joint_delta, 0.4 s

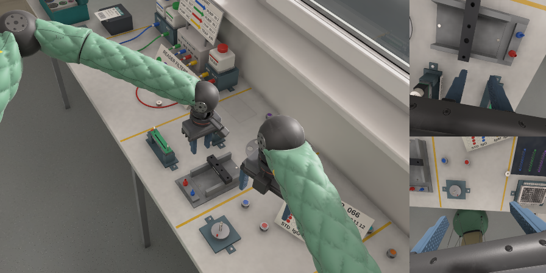R joints 122 55 -100 114 -67 97 -121, 657 -261 294, 0 0 -100, 0 -100 0, 110. L joints 117 26 -119 97 112 -73 134, 798 51 111, -1 1 -100, -96 29 1, 38. Torso joints 506. Camera 154 -476 1072, 53 42 -74, 66 -75 4

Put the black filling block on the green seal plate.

R501498501500501501501500 L476433511450506510519500 T499
